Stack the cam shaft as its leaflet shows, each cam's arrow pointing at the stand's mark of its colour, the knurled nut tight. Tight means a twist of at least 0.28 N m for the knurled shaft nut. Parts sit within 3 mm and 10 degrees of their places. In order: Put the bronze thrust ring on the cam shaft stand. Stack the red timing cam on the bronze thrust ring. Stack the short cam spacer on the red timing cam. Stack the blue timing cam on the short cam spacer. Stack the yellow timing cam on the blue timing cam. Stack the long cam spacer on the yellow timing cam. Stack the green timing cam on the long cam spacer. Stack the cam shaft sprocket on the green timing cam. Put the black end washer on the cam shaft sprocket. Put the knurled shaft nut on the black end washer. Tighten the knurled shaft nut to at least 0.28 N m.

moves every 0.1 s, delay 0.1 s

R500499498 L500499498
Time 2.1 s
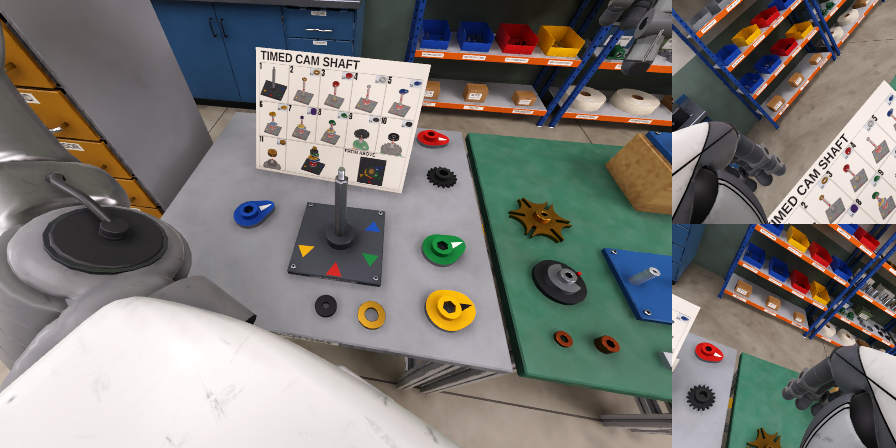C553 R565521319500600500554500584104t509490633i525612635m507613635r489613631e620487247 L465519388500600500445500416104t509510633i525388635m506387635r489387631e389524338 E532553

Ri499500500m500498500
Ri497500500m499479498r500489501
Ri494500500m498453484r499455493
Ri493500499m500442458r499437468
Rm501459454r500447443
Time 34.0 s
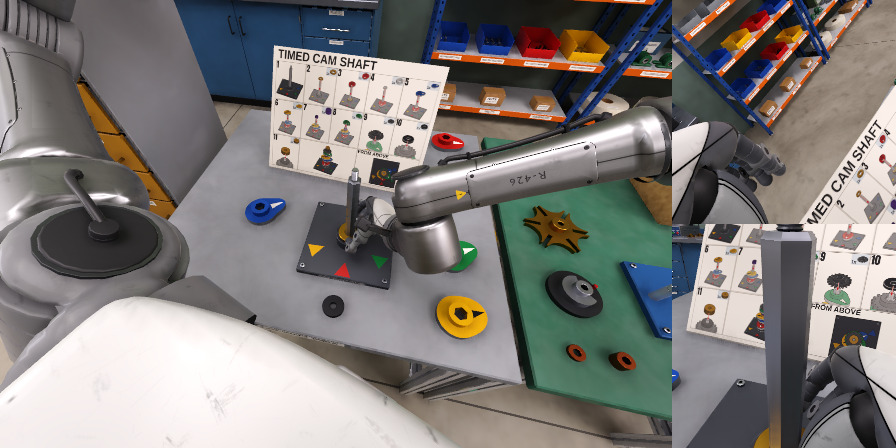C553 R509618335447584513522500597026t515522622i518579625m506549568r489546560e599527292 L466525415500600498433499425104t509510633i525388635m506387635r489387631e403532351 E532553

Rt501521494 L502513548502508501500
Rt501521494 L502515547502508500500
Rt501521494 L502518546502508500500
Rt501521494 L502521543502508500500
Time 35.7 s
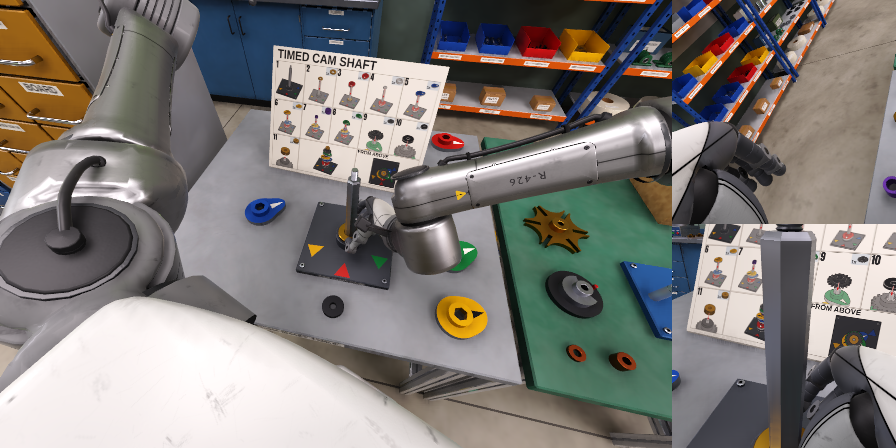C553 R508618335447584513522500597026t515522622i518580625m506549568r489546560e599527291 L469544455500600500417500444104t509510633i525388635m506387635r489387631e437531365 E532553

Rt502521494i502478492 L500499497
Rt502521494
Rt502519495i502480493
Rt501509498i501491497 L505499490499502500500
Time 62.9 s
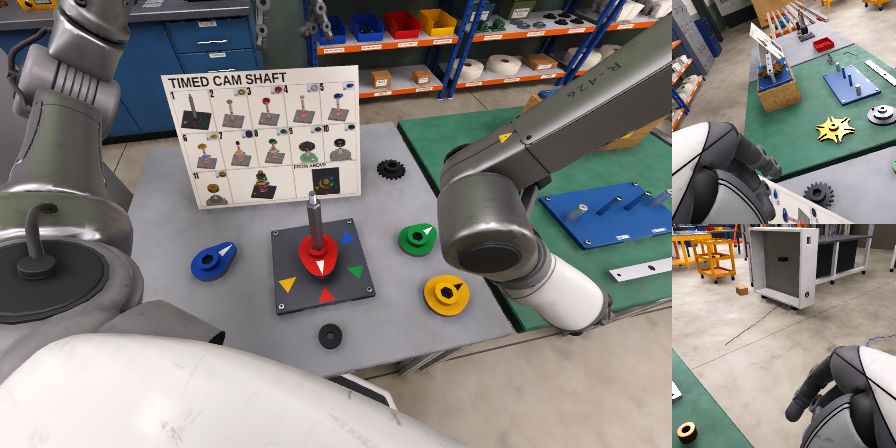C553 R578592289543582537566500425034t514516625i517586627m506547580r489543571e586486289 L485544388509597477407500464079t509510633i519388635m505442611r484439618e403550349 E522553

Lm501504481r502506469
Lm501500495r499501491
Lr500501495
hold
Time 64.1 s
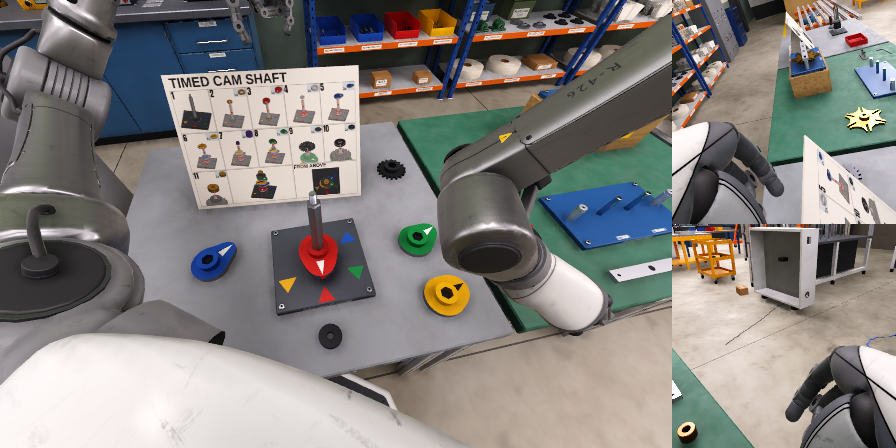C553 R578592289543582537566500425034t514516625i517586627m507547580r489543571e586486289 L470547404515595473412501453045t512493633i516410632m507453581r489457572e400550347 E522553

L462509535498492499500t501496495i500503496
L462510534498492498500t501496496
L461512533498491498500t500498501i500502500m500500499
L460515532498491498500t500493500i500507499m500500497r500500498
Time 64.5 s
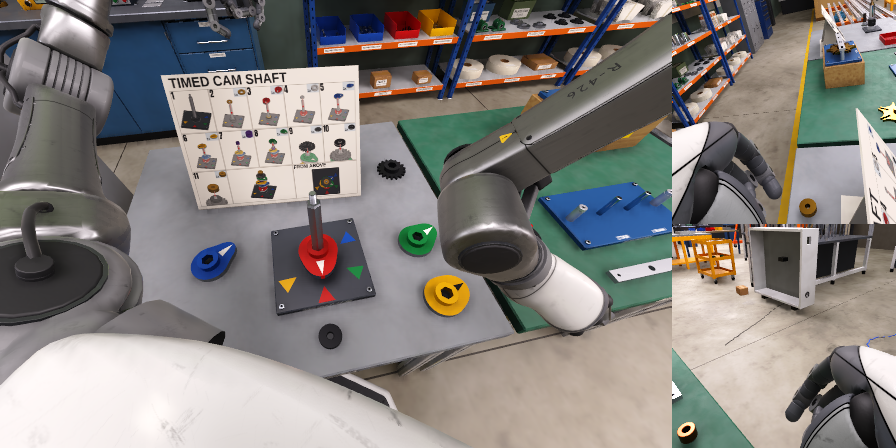C553 R578592289543582537566500425034t514516625i517586627m507547580r489543571e586486289 L452552421522593470419501441033t514483625i517417624m507453581r489457572e402548348 E522553

L460519529498491499500t500500499i500500499m499500500r500500499
L461524525498491499500t500500499i500500499m500500501
L463530519498491498500t500502497i500496499r500500501
L465536512498491498500t500500498i500499500
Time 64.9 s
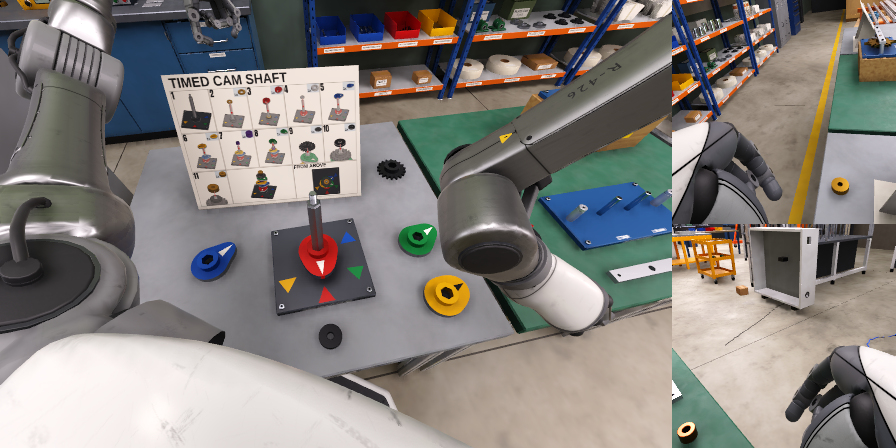C553 R578592289543582537566500425034t514516625i517586627m507547580r489543571e586486289 L435561434530590469427500431030t514482624i517418624m507453580r489457570e408544351 E522553

L469541504498491499500i500499500
L473546498498491499500
L477548492498491498500
L480548488498491497500e469537478
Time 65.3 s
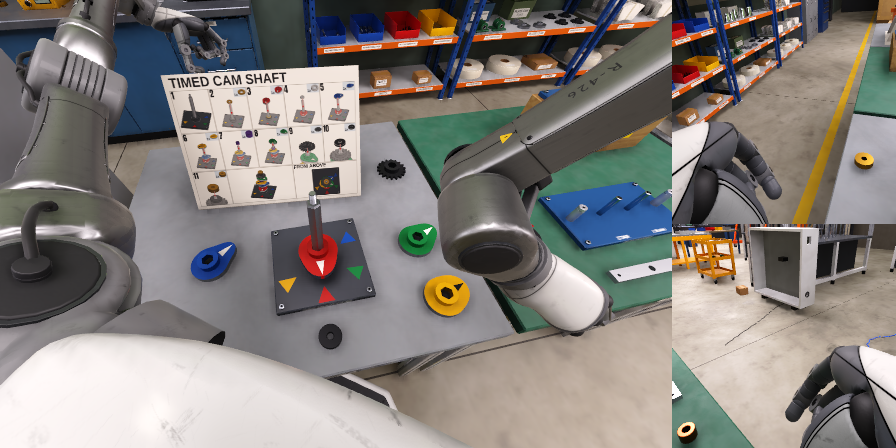C553 R578592289542582537566500425034t514516625i517586627m507547580r489543571e586486289 L423579436536588470437499422030t514481622i517417624m507453580r489457571e406549350 E522553

L483549485498491497500
L486549484499491496500
L488549483499491496500
L488549482498491496500
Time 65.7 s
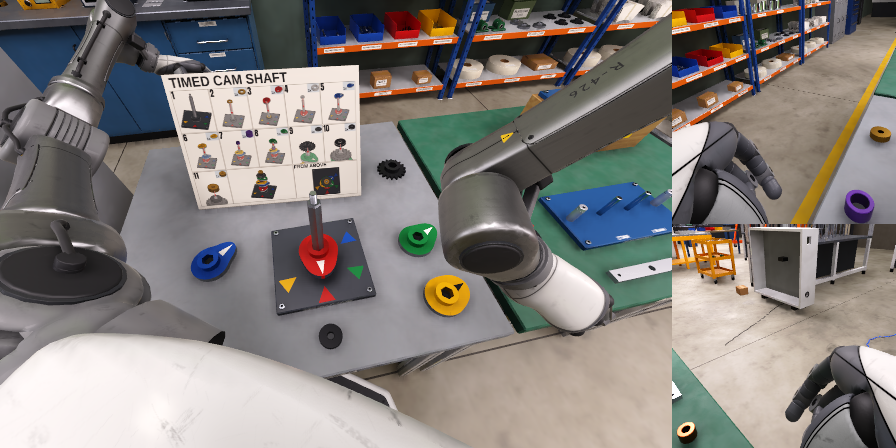C553 R578592289542582537566500425034t514516625i517586627m507547580r489543571e587486288 L416600431544585473447500415030t514481622i517417624m507453580r489457571e392564340 E522553

L490544483498492496500
L493533486499494497500
L496520491500496499500
L498508495500498500500
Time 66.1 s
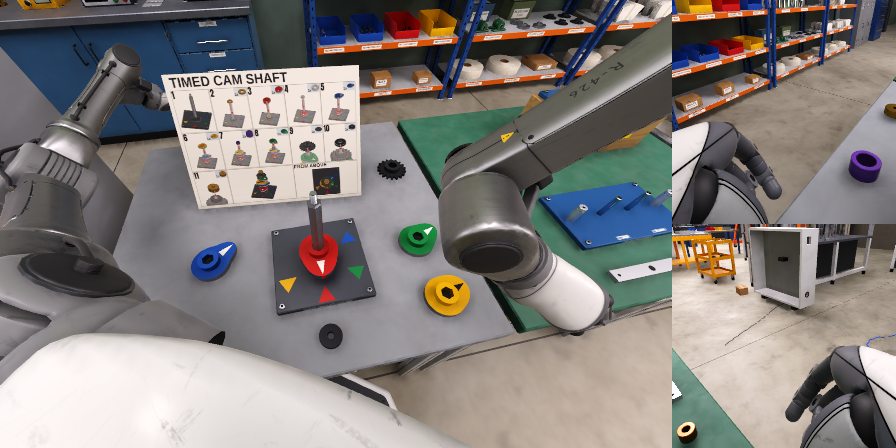C553 R578592289542582537566500425034t514516625i517586627m506547580r489543571e587486289 L412617426551583475456500410030t514481622i517417624m507453580r489457571e384576330 E522553

hold
hold
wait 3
L502498499
hold
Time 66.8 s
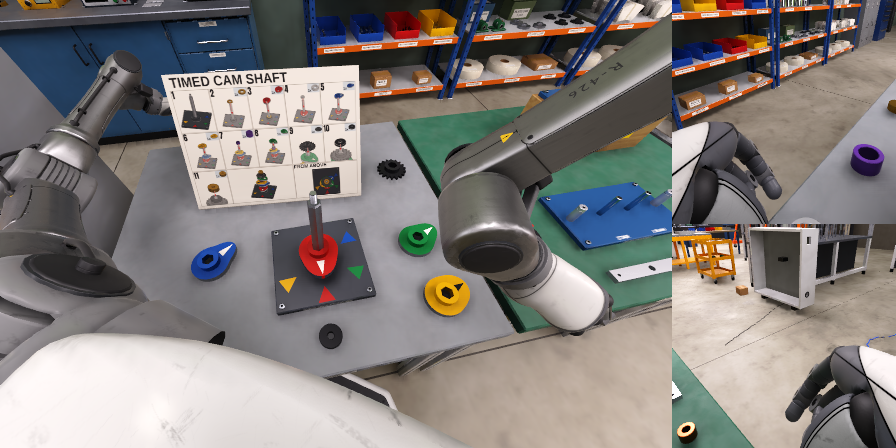C553 R578592289543582537566500425034t514516625i517586627m506547580r489543571e587486289 L412618425551583476457500410030t514481622i517417624m507453580r489457571e383577328 E522553

hold
hold
L508505496
L515511494500500499500
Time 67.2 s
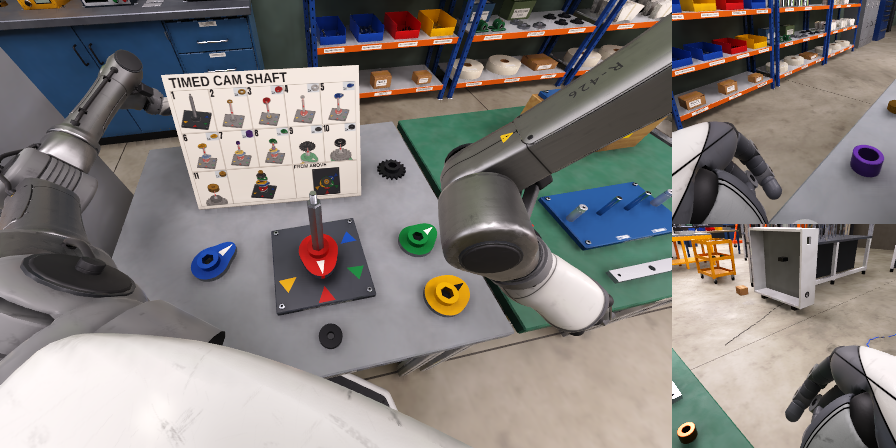C553 R578592289543582537566500425034t514516625i517586627m507547580r489543571e587486289 L412618426551583476457500410030t514481622i517417624m507453580r489457571e383577329 E522553

L516516493e500509495
L511517495
L506515497
L503512498500499500500
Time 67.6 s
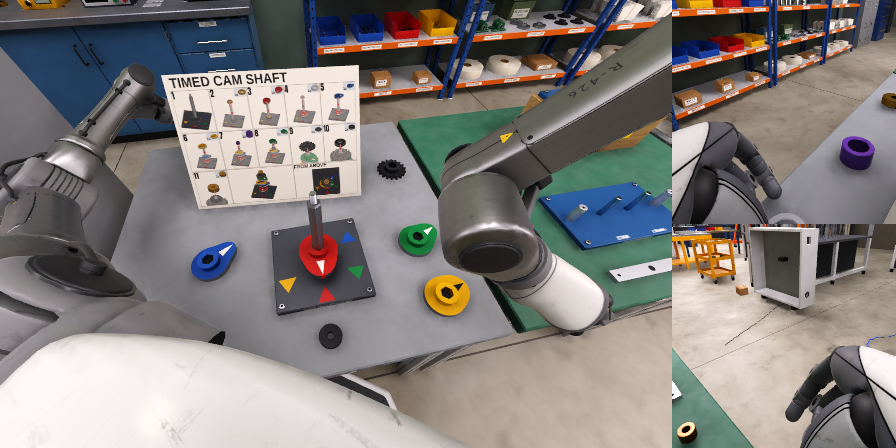C553 R578592289543582537566500425034t514516625i517586627m506547580r489543571e587486289 L417625424551582476457500410030t514481622i517417624m507453580r489457571e382581326 E522553

L501506498
hold
hold
hold
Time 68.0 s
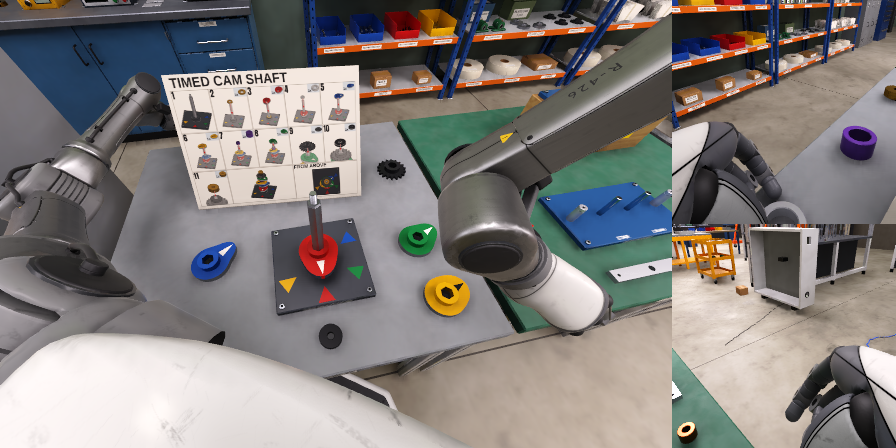C553 R578592289543582537566500425034t514516625i517586627m507547580r489543571e587486289 L418628423552582476458500409030t514481622i517417624m507453580r489457571e383582326 E522553

L500499499t500497500i500503500
L500500499t501495500i501505500
Lt501496500
Li500505500
L501499499i500505500
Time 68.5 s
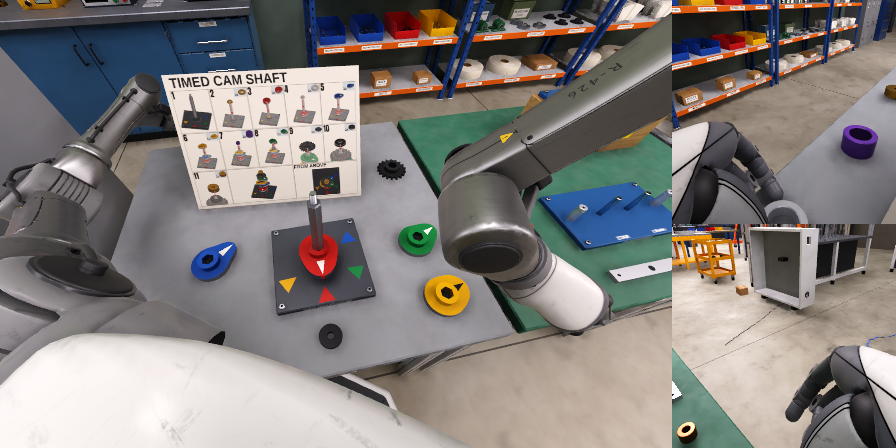C553 R578592289543582537566500425034t514516625i517586627m506547580r489543571e587486289 L418629424552582476458500409024t515478622i517421624m507453580r489457571e383583326 E522553

L500500499t500498500i500505500
Lt500496499i500504499m500500499
Lt501488497i502510496m500500497r500500497
Lt501480495i503517492m500500496
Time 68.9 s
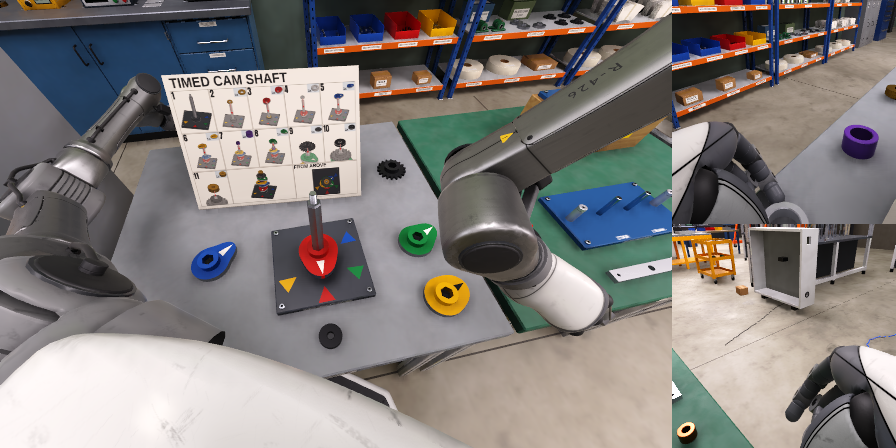C553 R578592289543582537566500425034t514516625i517586627m506547580r489543571e586486289 L418629424552582476458500409023t515477622i517425624m507453580r489457571e383583326 E522553

L501499498t501480495i503519492r500500497
Lt501479495i503520492m500500497r500500497
L501497498t501480495m500500497r500500497
L501493499t501480495m500500497r500500497
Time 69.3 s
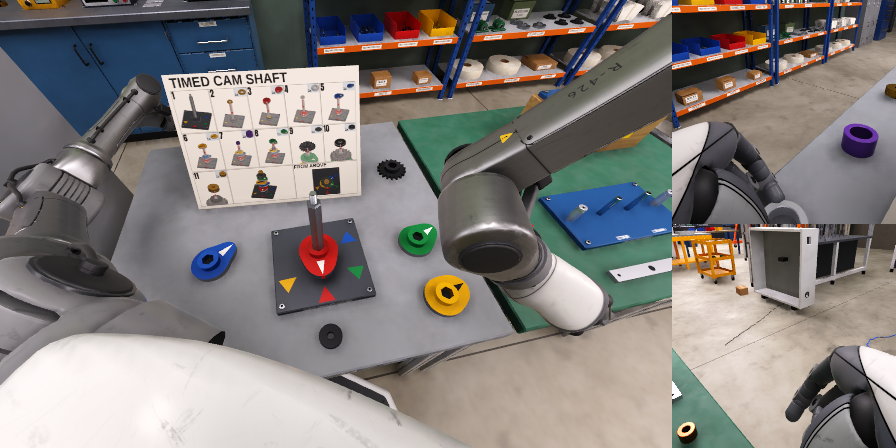C553 R578592289543582537566500425034t514516625i517586627m507547580r489543571e587486289 L418629424552582476458500409019t516475622i517426623m507452576r489457567e383583326 E522553

L501486499t501480495m500500497r500499497
L500474499501502501500t501480495m500500497r500499497
L500462498501504501500t501480495m500500497r500499497
L502452498500506500500t501480495m500500497
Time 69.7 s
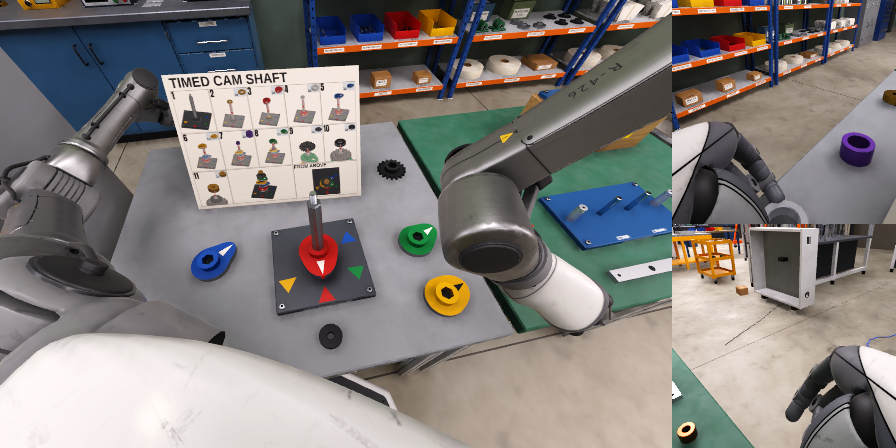C553 R578592289543582537566500425034t514516625i517586627m506547580r489543571e587486289 L418624424551583476457500410019t516474622i517426623m507452572r489456563e382580326 E522553

L502446498500509500500t501480495m500500497r500499498
L502443498500511500500t501480495m500499498
L502442497500512500500t501480495r500498499
L503442496499512499500t501480495m500499499
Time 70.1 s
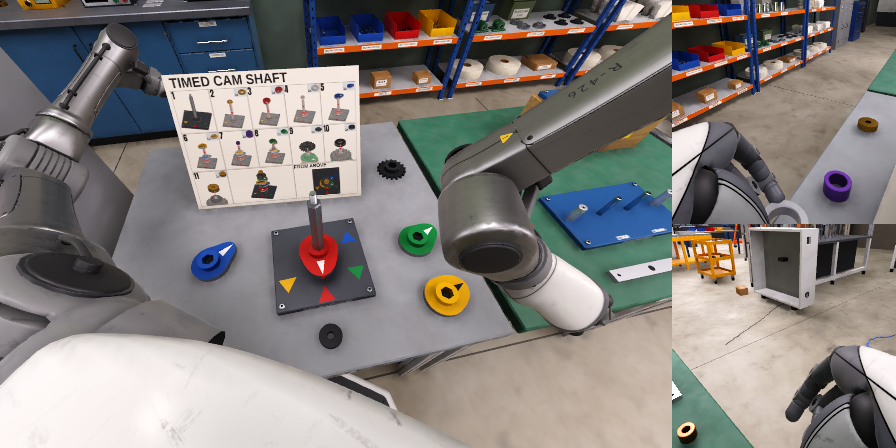C553 R578592289543582537566500425034t514516625i517586627m507547580r489543571e587486289 L418603423547583471447500415019t516474622i517426623m507452568r489455561e383571331 E522553

L504442496499512500500t501480494
L505443494500511500500t501480494
L506443492500511500500t501480495
L507443490500512500500t501480495i504520492
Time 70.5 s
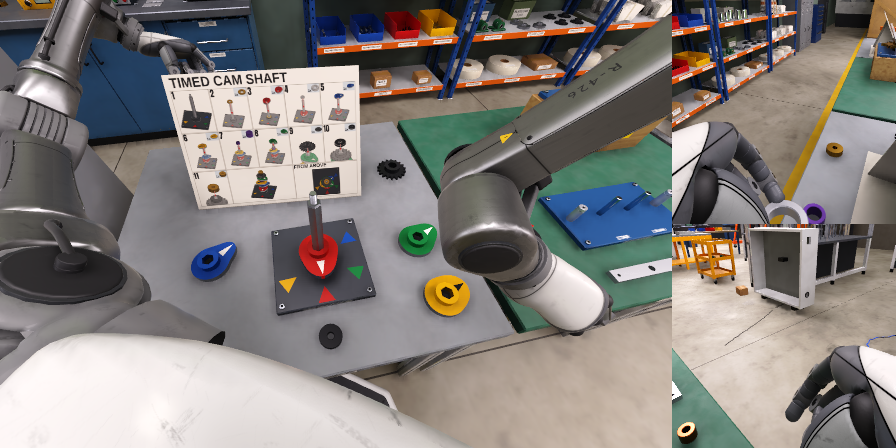C553 R578592289543582537566500425034t514516625i517586627m507547580r489543571e586486289 L419580422542583463434500425020t516474622i517426623m507451567r489453560e389558338 E522553

L509444488500512500500t501480495
L512447484499512500500t501480495e518466512
L515449479499512500500t501480495e509465505
L519455471500512500500t501480495e496473496
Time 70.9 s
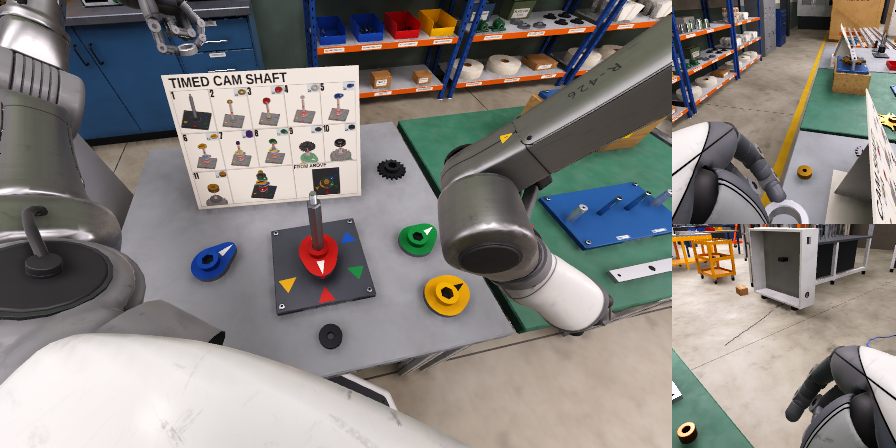C553 R578592289543582537566500425034t514516625i517586627m507547580r489543571e586486289 L422557417536583456422501437020t516474622i519426623m507451567r489453560e395545344 E522553

L524463465500512500500t501480494e489484489
L529475460500511500500t501480494e485498489
L533484457499511499500t501480494e484506487
L534496455499511499500t501480495e482507486
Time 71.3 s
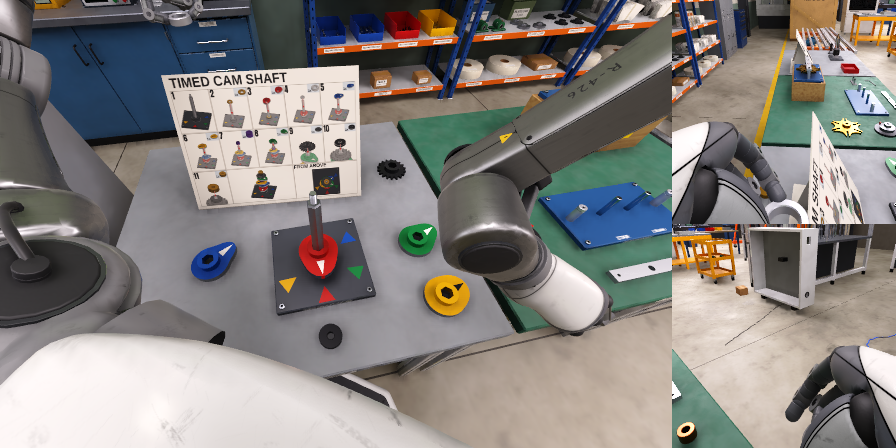C553 R578592289543582537566500425034t514516625i517586627m507547580r489543571e586486289 L431542404527583452412500452020t516474622i519426623m507451567r489453560e390538340 E522553

L535502455499512499500t501480495
L535508455499512499500t501480495
L535512455499511499500t502480495
L535515456499511499500t502480495
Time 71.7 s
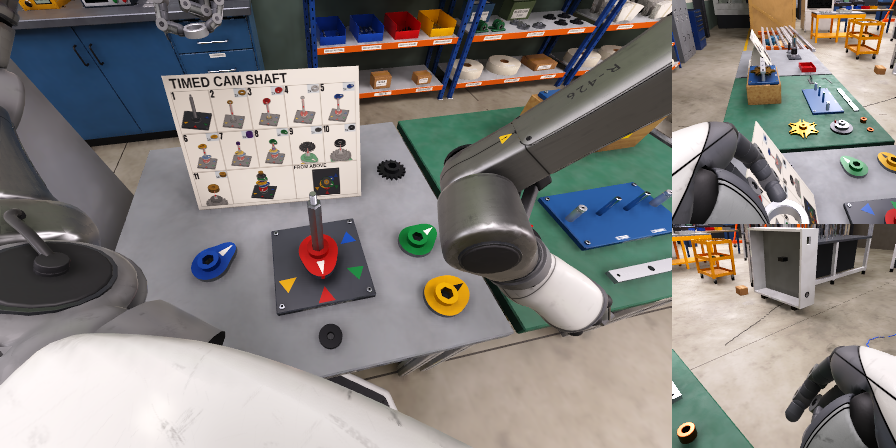C553 R578592289543582537566500425034t514516625i517586627m507547580r489543571e586486289 L444542385518583448405499467020t516474622i519426623m507451567r489453560e383541333 E522553

L535516456499511499500t502480495
L535518457499511499500t502480495e498515499
L534519457499511499500t502480495e500518500
L534519458499511499500t502480494
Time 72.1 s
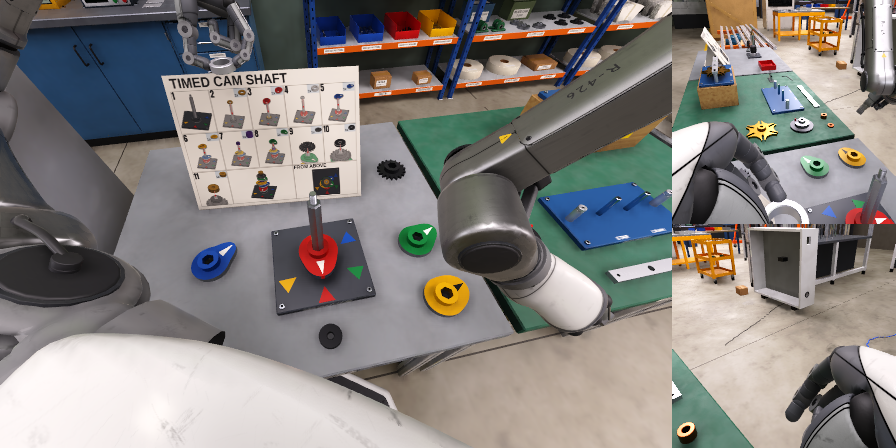C553 R578592289543582537566500425034t514516625i517586627m507547580r489543571e586486289 L456548369510583445402499481020t516474622i519426623m507451567r489453560e379545331 E522553

L534520458499511499500t502480494
L535520457499511499500t502480495
L535521457499511499500t502480495
L534521458500511499500t502480495
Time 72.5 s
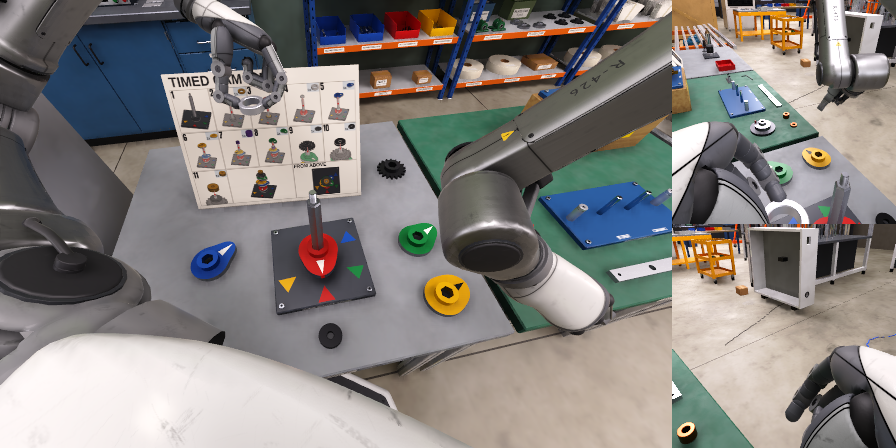C553 R578591290543582537566500425034t514516625i517586627m506547580r489543571e586485289 L470557350499583444400499500020t516474622i519426623m507451567r489453560e381550333 E522553

L532521461500511499500t502480495
L526516468499508499500t502480495
L519511477499505499500t502480495
L510506486500503499500t503480494
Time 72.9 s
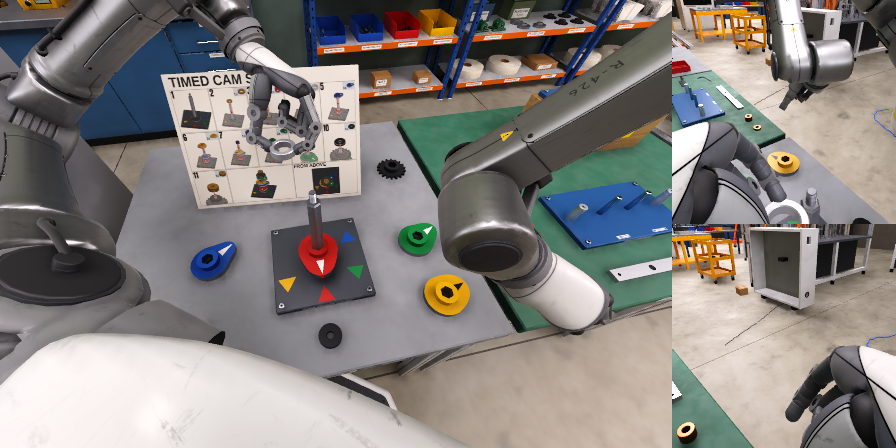C553 R578591290543582537566500425034t514516625i517586627m506547580r489543571e586485289 L482565334491583445401499515020t516474622i519426623m507451567r489453560e387557338 E522553

L504502494500501499500
hold
hold
hold
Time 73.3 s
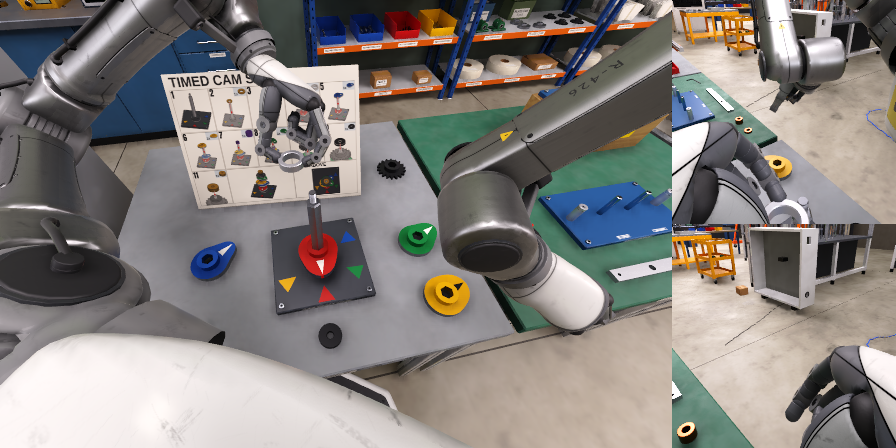C553 R578591290543582537566500425034t514516625i517586627m507547580r489543571e586485289 L484567331490583445402500517019t516474622i519426623m507451567r489453560e389559339 E522553

hold
L501500498
hold
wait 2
L507501491
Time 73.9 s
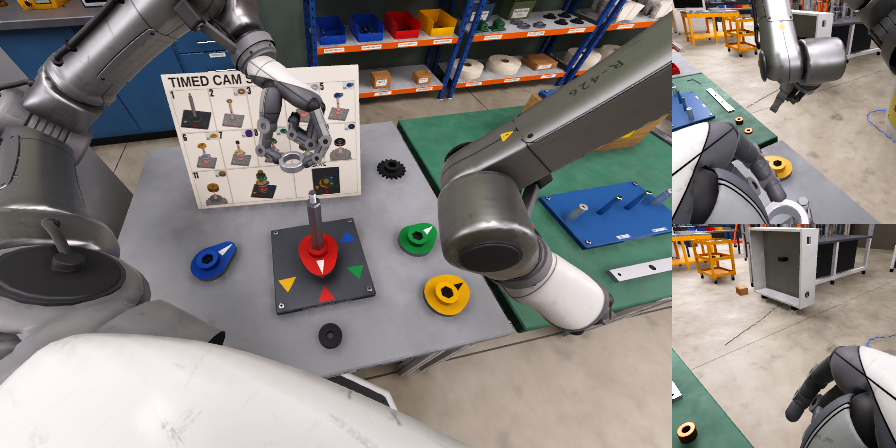C553 R578591290543582537566500425034t514516625i517586627m507547580r489543571e586485289 L484567331490583444401500517019t516474622i519426623m507451567r489453560e389559339 E522553

L514503483500500501500
L518506478
L518509477
L512516484
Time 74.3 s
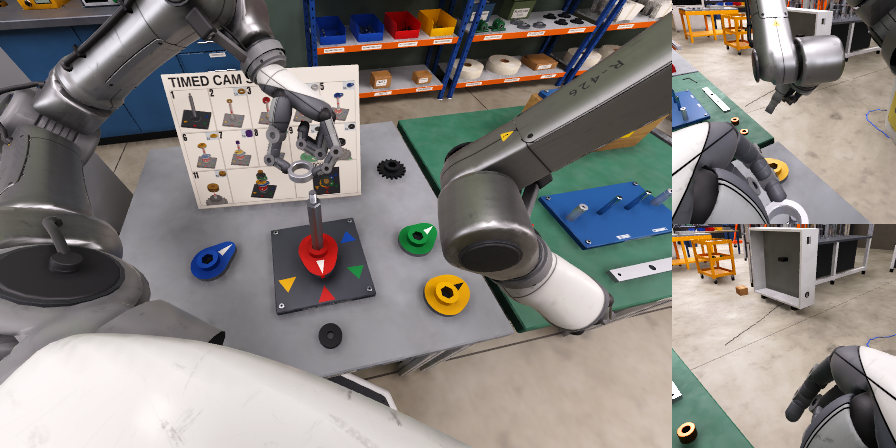C553 R578591290543582537566500425034t514516625i517586627m506547580r489543571e586485289 L489569326489582444402499517019t516474622i519426623m507451567r489453560e391560341 E522553

L505522492
L500521498
L500518499
L501524499
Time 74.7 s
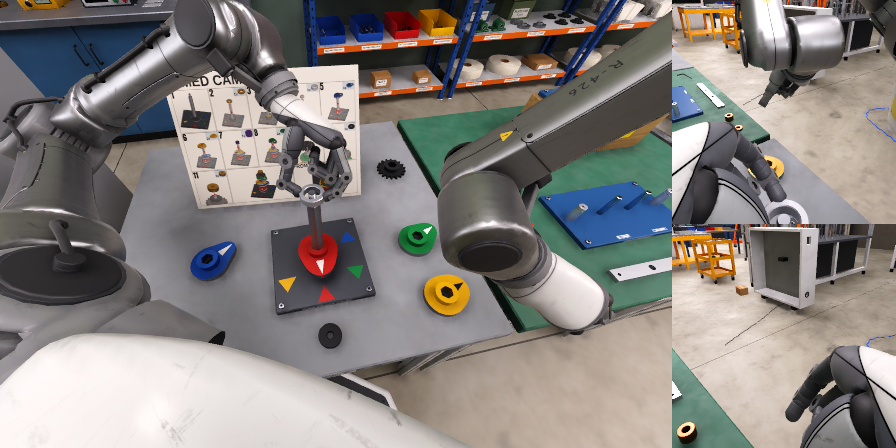C553 R578591290543582537566500425034t514516625i517586627m506547580r489543571e586485289 L492577322489582444402499517019t516474622i519426623m507451567r489453560e392565340 E522553

L501533498
L500541499
L500546499e497521490
L500546499
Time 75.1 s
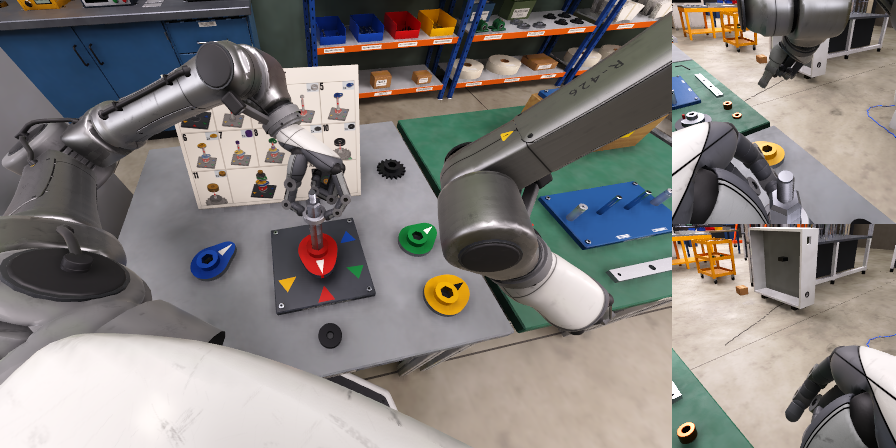C553 R578591290542582537566500425034t514516625i517586627m507547580r489543571e586485289 L492590322490582444402499517019t516474621i519426623m507451567r489453560e390572337 E522553

L500543499
L500533499
L501521499
L501510498
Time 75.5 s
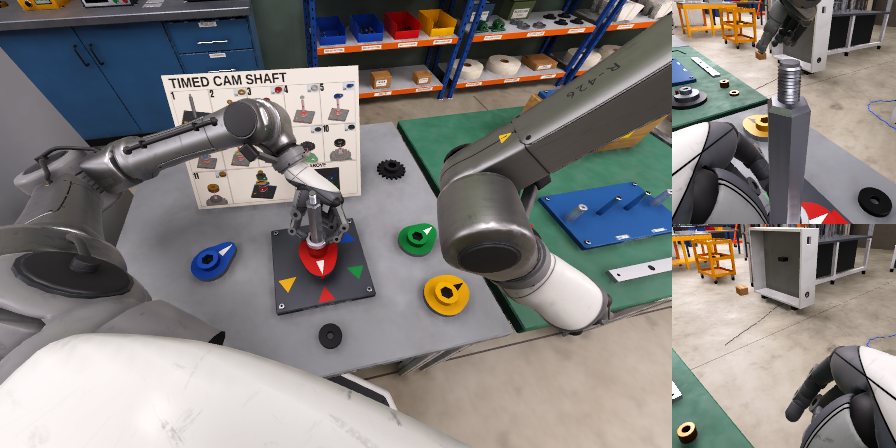C553 R578592290542582537566500425034t514516625i517586627m506547580r489543571e586486289 L492609322490582444402499517019t516474621i519426623m507451567r489453560e389581333 E522553

hold
hold
Lt503485497i501516494
L501497501t501495499i500506498
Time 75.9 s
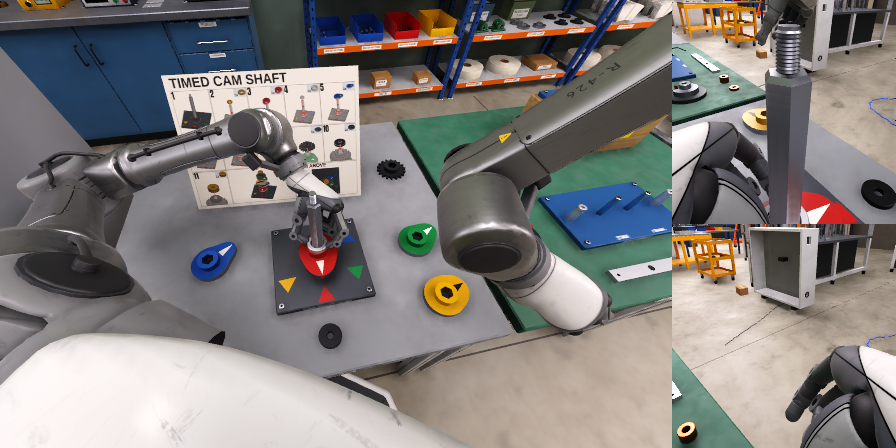C553 R578592290543582537566500425034t514516625i517586627m506547580r489543571e586486289 L492611322490582444401499517019t516474621i519426623m507451567r489453560e389582333 E522553

L502494509t500501500i501500500
L503491518i501500500
L502488525t500501500i501499500
L498486526500501500500t500503500i499496500m500501503r500501503
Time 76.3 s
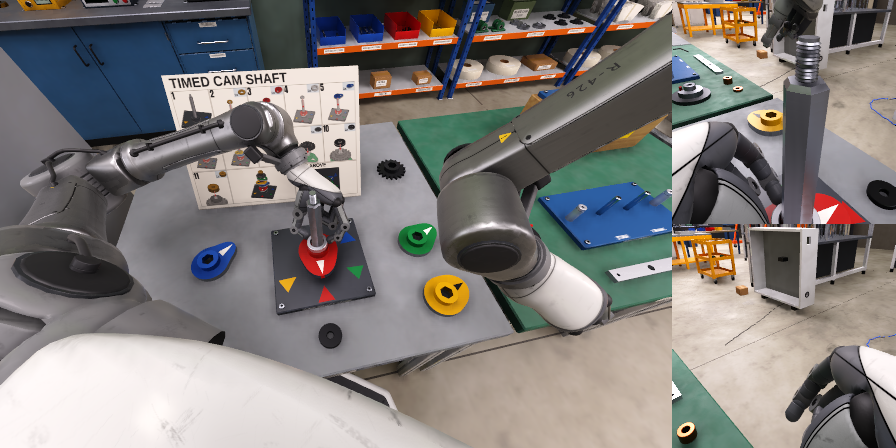C553 R578592290543582537566500425034t514516625i517586627m506547580r489543571e586486289 L492610326490582444401499517020t516475621i519425623m507451567r489453560e391581334 E522553

L484486520500503500500t499506501i498493500m500501506r500501505
L468488512500506500500t498508503i497491503m500501506r500501506
L455493502500508500500i498493503m500500507r500501506
L448497495500509501500m500500506r500501505
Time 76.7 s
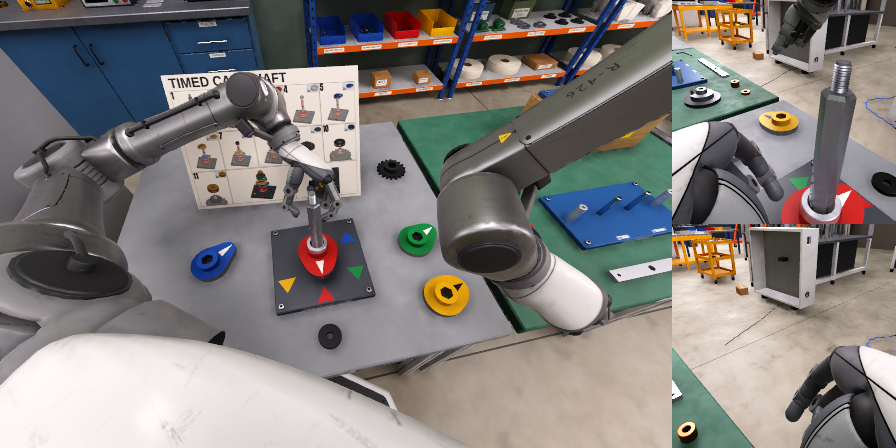C553 R577592289542582537566500425034t514516625i517586627m507547580r489543571e586486289 L486604335488582445402500521029t515480623i517418624m507452573r489454565e389576335 E522553

L445500490500509501500t500502501m500501505r500502504
L446502488500509501500
L446506487500510501500m500500502
L447510486499510501500
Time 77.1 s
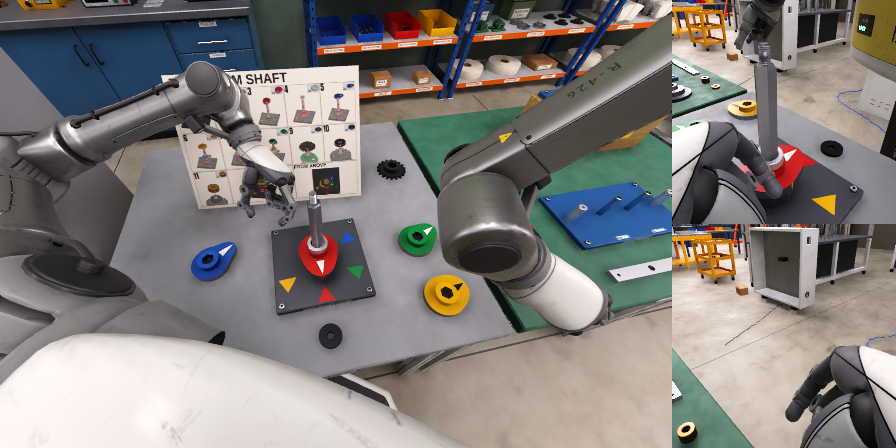C553 R578592290542582537566500425034t514516625i517586627m506547580r489543571e586486289 L463604333482583447406500533034t514484625i516415627m507453579r489456571e376568325 E522553

L449516486499510501500
L453520486500509501500
L464520489500508501500
L477517492500506501500
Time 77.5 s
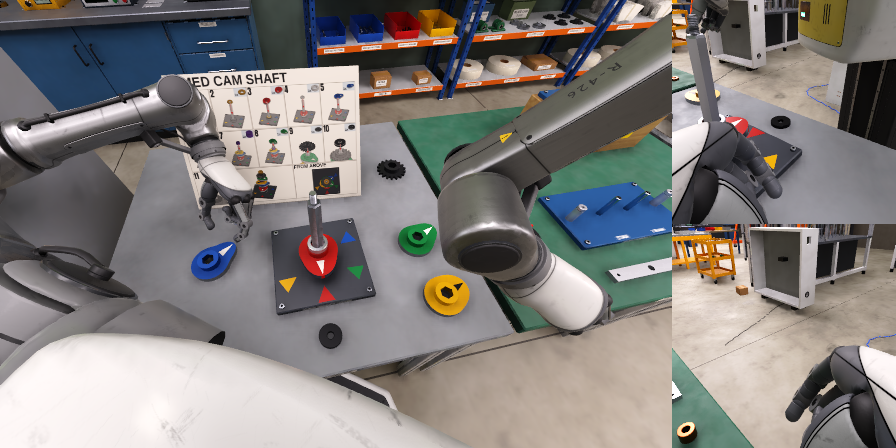C553 R578592290542582537566500425034t514516625i517586627m506547580r489543571e586486289 L442611328475583450411500545035t514484625i516415627m507453580r489457571e367560314 E522553

L490510496
L497503498
hold
hold
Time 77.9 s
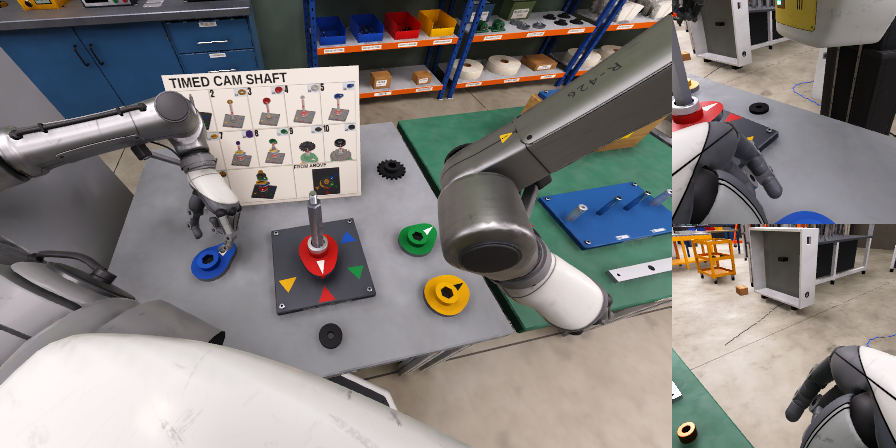C553 R578592290543582537566500425034t514516625i517586627m507547580r489543571e586486289 L435615327472583451413500549035t514484625i516415627m507453580r489457571e365560311 E522553

hold
L496506492t500498498i500501498
L492512486499501500500t500497500i500503500m500500499
L492516485t500499499i500501499m499500500
L495517488t500498501i500503500m500500499
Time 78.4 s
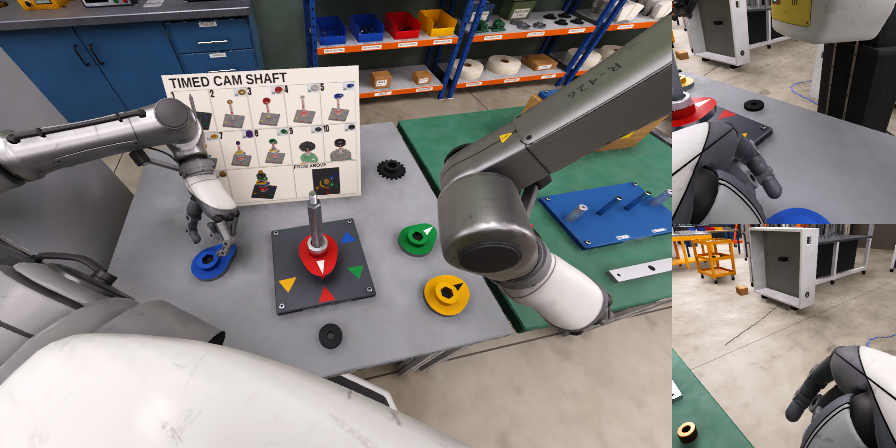C553 R578592290543582537566500425034t514516625i517586627m507547580r489543571e586486289 L434618324472582451413500550032t514483624i516416625m507453580r489457571e364559309 E522553

L497516493t500495500i501505499m500500497r500500498
L499512497t500492499i501508498r500500497
L501506499t500502499i500497500m500500501r500500501
L500502499i499495500
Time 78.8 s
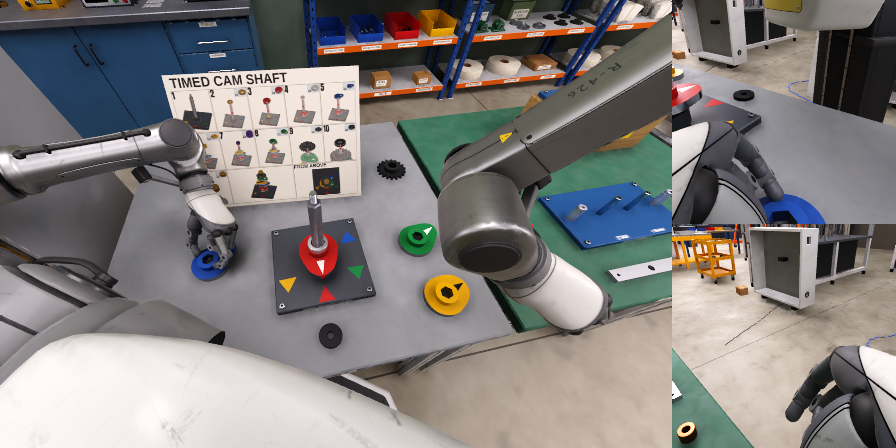C553 R578592290543582537566500425034t514516625i517586627m507547580r489543571e586486289 L432625322472582450413500550025t515478624i517421625m507453577r489457569e363562307 E522553

Lt499506499i499494500
Lt500503500i500498500m500500501
hold
Li500501500
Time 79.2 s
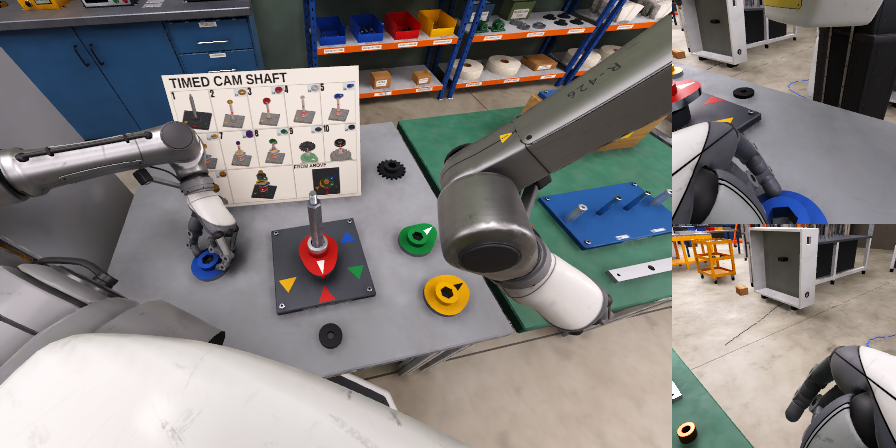C553 R578592290543582537566500425034t514516625i517586627m507547580r489543571e586486289 L432626322471582451413500550032t514482623i516415625m507453580r489457571e363563307 E522553

hold
L500499499
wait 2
L501500499501500499500t501497499i501504499
L501500500t501495499i501505499
hold
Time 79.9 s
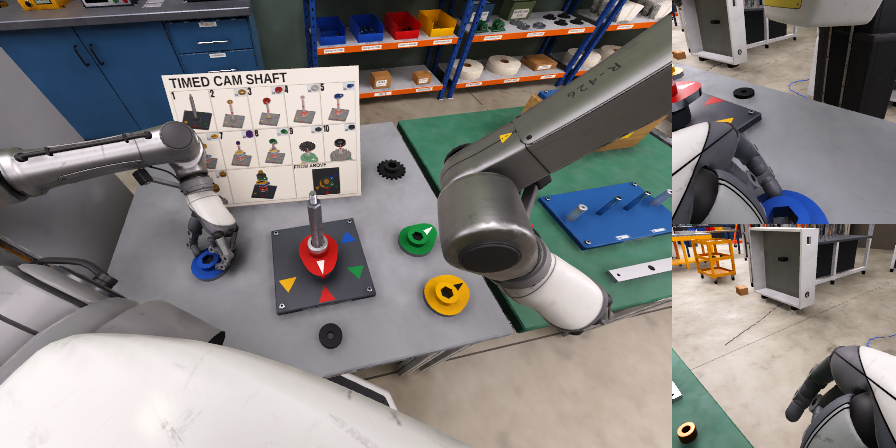C553 R578592290543582537566500425034t514516625i517586627m507547580r489543571e586486289 L432626322472583451413500550030t514482623i517418624m507453580r489457571e363562307 E522553

L501500499i500501499
hold
L500500499t500499500
L500500499
Lt501497500
Lt501496500
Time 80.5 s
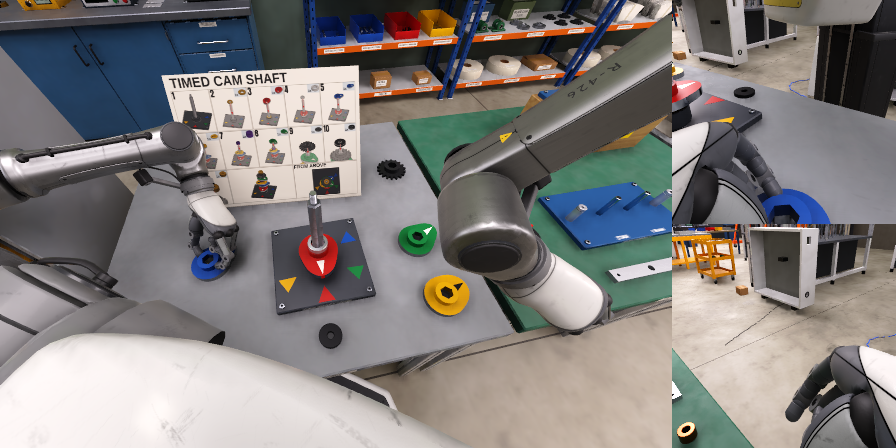C553 R578592290543582537566500425034t514516625i517586627m507547580r489543571e586486289 L432626322472583451413500550024t515477622i517419623m507453580r489457571e363563307 E522553

Lt501495500
Lt500497499i500504499
Lt501490498i502512497m500500497r500500497
L501495498t501482495i503519494
L501488499t501480494i503520493m500500496r500500497
L501475499t501483495i503517494m500500497r500500497
L502463499t501481494i503519493m500500497r500500497
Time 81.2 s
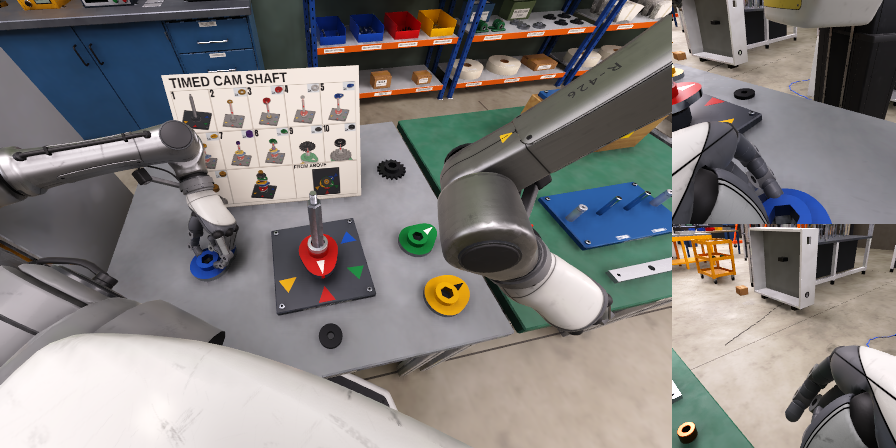C553 R578592290543582537566500425034t514516625i517586627m506547580r489543571e587486289 L432625322472583451413501550021t516475622i517422623m507453577r489457568e363561307 E522553

L505451499500501500500t501481494m500500497r500500497
L508445499500502500500t501481495m500500497r500499497
L510444500500503500500t501481495m500500497r500499497
L512445499t501481495m500500497r500499497
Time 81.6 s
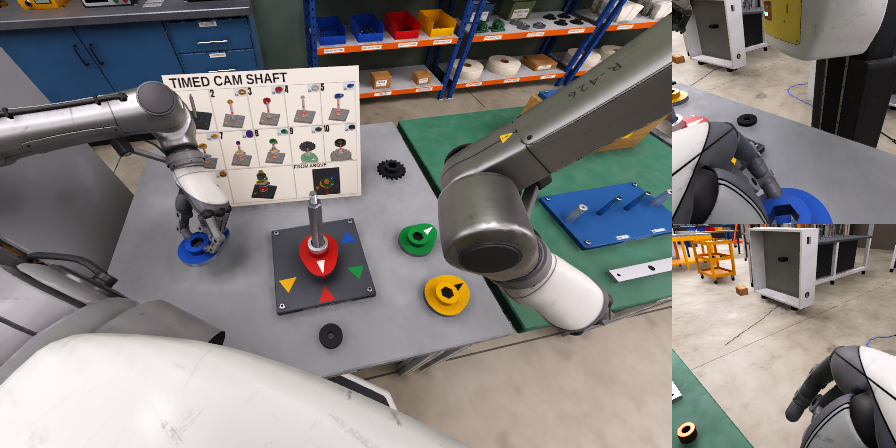C553 R578592290543582537566500425034t514516625i517586627m506547580r489543571e587486289 L434607322472583452414500551021t516475622i517422623m507453573r489456565e363549308 E522553

L515445499499502500500t501481494m500500497r500499497
L518446499499502500500t501481494m500499497
L522449499499502500500t501481494r500499499
L527452500499502500500t501481494r500499499
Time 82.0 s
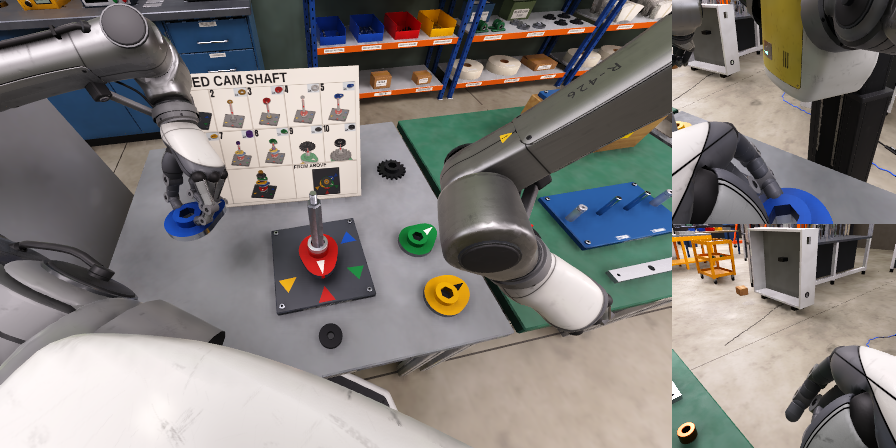C553 R578592290543582537566500425034t514516625i517586627m507547580r489543571e586486289 L440584322470583454416500555021t516475622i517422623m507452569r489455561e366541312 E522553

L533456500499503500500t501481494
L539461499t501481494
L545468499499502500500t501481495
L549476499500502499500t501481495
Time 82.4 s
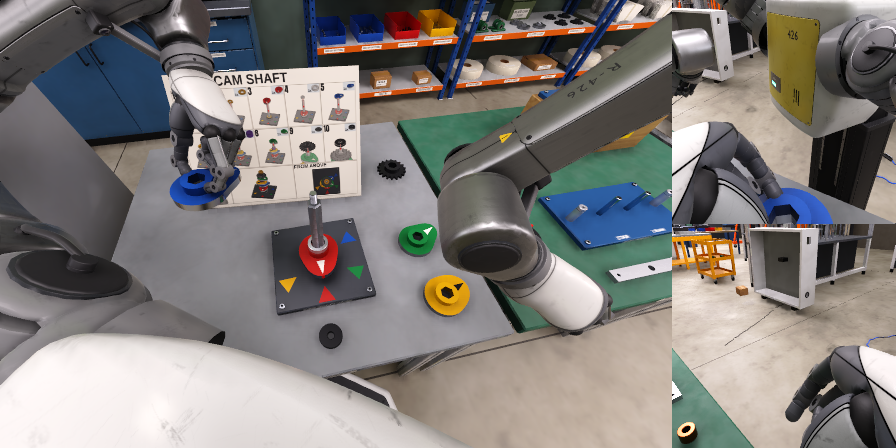C553 R578592290543582537566500425034t514516625i517586627m507547580r489543571e586486289 L450568322467583455418500558022t516475622i517422623m507452568r489454560e375546326 E522553

L553486499500502499500t501481494
L554495499500502499500t501481494
L553503499t501481494
L551507500500501499500t501481494
